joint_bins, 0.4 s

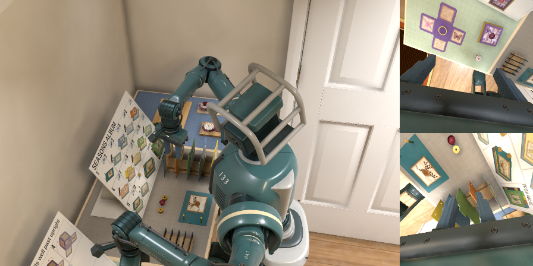R joints 99 69 -87 137 -80 95 9, 304 -241 169, -1 -1 -100, 87 -50 0, 35. L joints -12 123 27 116 124 -87 36, 356 322 283, 0 0 -100, 0 -100 0, 110. Torso joints 353. Base. Camera 143 1019 1461, 4 -73 -69, -100 -3 -2

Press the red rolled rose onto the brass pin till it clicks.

105 71 117 105 99 112 112 82 128 128 128 127 129 127 128 255 127 128 128 128
